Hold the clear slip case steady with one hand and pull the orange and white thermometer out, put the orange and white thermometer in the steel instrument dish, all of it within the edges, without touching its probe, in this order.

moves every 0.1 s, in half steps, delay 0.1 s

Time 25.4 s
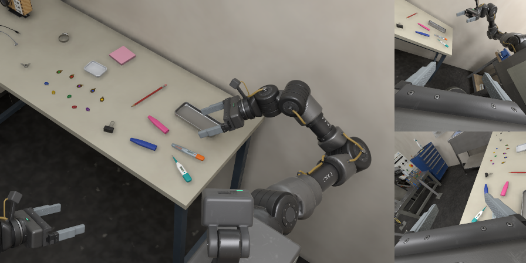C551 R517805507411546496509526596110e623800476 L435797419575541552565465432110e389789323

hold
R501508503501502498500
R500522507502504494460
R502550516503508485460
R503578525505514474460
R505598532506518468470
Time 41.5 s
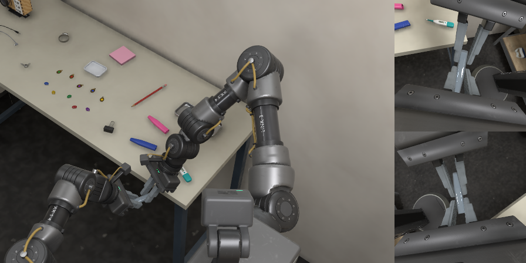C551 R477841462451583473452500588018e553741502 L472842459553580529547500412018e420783379

hold
hold
L500500500500500500525
hold
hold
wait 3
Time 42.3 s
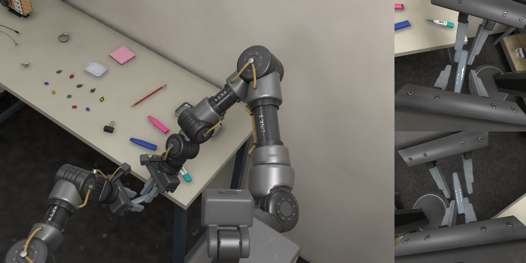C551 R477841462452583473452500588018e553741502 L472843459553580529547500412043e420783380

L495492497500500500517
L488482492
R504500505500504500500 L472464484
R508502517500508500500 L452446474
R520504539500518500500 L432436465
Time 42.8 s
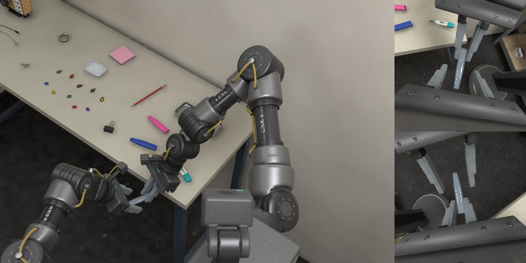C551 R477841462451583474453500588018e553741502 L470839458553580528547500412060e418781378

R534508565502528501500e572524506 L420440458
R547512583500536500500 L428454461
R553514594500540500500 L446468470
R556516601500544500500 L470482483
R555516602500544500500 L485492493
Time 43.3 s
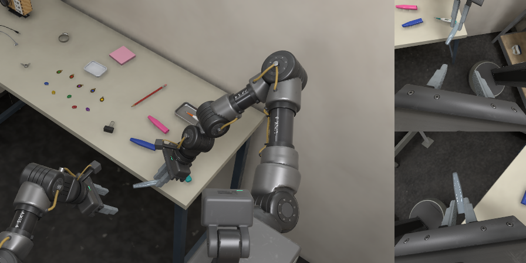C551 R487843480446583487477500597018e570747503 L453827449553580529547500412060e408773368

R555514600500544500500 L497498498
R555514600500544500500
R555516600503544499500
R557522599503544499500
R555528595501542498500
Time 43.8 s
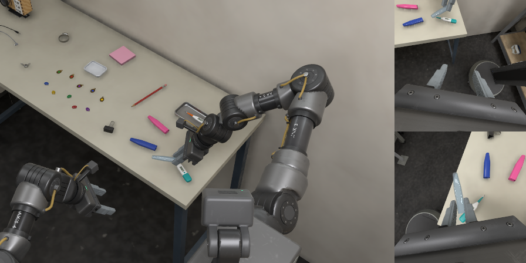C551 R500847504445583507513500599018e590755500 L452826448553580529547500412060e407772367

R551536590500542500500e535542490
R544548579500538500500e514532497
R536564562500534500500e491522506
R525568542501524498500e475510513
R514562523e466508516
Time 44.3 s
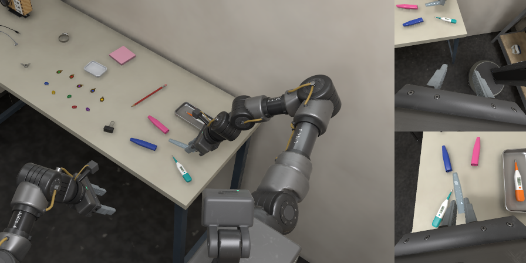C551 R510858523450583524544501590018e597764499 L452826449553580529547500412060e407772367

R505546508502504501500
R502532501
R500518500500500500511
R498506499500500500500
hold
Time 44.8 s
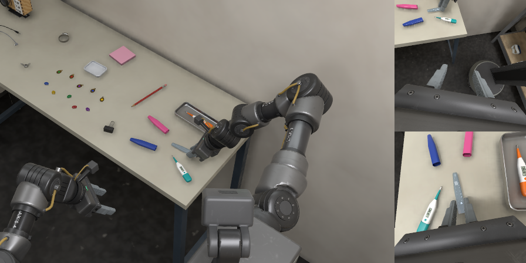C551 R512867525451583526547500588018e591765501 L452826449553580529547500412060e407772367

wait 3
R500500500
hold
hold
R501488498
R504476498
R509452497
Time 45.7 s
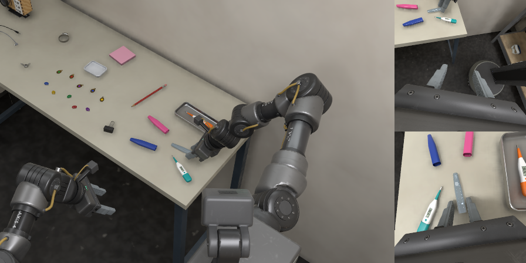C551 R512868525451583526547500588029e591765501 L452826449553580529547500412060e407772367

R516434494500500500531
R527424484
R538424475e601632436
R544430469e575634439
R554436475
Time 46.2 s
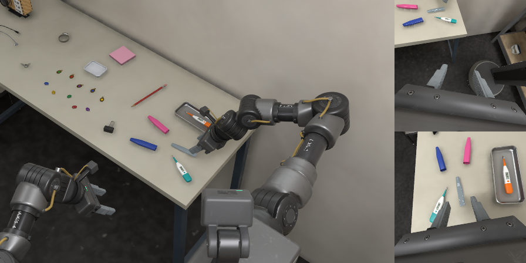C551 R515854524450583526547500588049e609779492 L452826448553580528547500412060e408772367

R541448481
R527464484
R515482491
hold
hold
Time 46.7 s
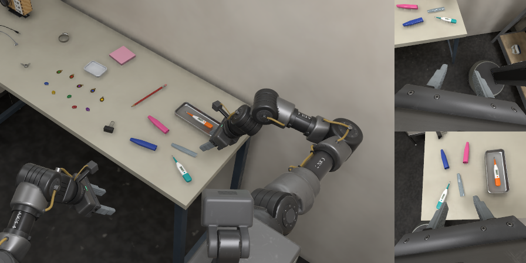C551 R524841518450583526547500588060e617792484 L452826448553580529547500412060e407772367

hold
hold
hold
hold
hold
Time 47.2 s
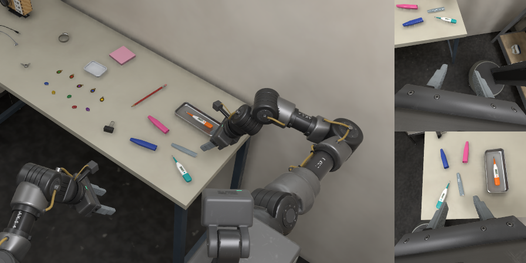C551 R525841518450583526547500588060e617792484 L452826448553580528547500412060e408772367

hold
hold
hold
hold
hold
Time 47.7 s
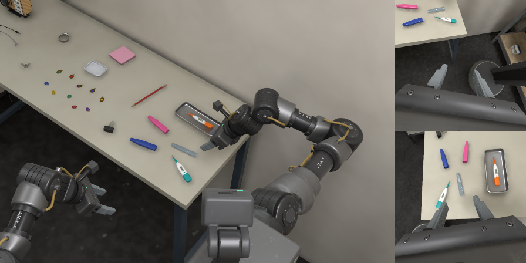C551 R525841518450583526547500588060e617792484 L452826449553580528547500412060e408772367

done
